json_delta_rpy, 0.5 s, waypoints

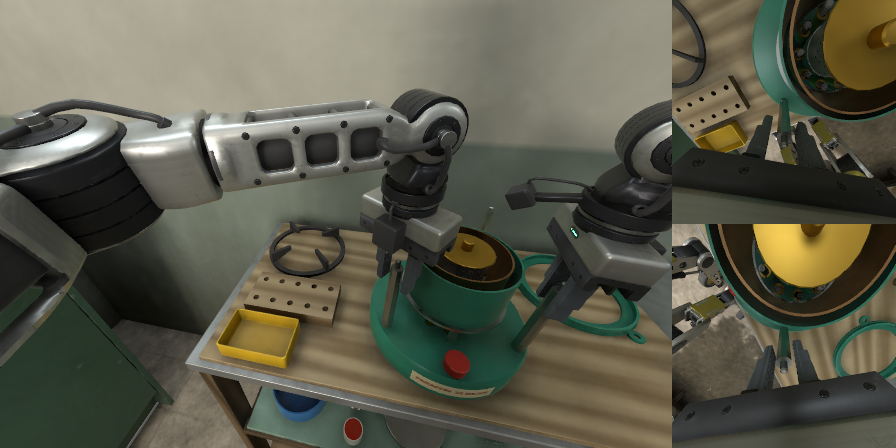R 293 -333 183, 0 0 -100, 88 -48 0, 26. L 367 -142 184, 0 0 -100, -84 -54 0, 32. Base. Camera 127 -15 458, 81 -14 -58, -17 -99 0

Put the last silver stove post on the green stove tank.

{"right": {"position": {"x": 0.0, "y": 0.0, "z": 20.0}, "rotation": {"roll": 0.0, "pitch": 0.0, "yaw": 0.2}}, "left": {"position": {"x": 0.2, "y": 0.5, "z": 17.5}, "rotation": {"roll": 0.0, "pitch": 0.0, "yaw": -0.1}, "grip": 0.23}, "base": {"forward": 0.0, "left": -0.1, "turn_left": 0.0}}
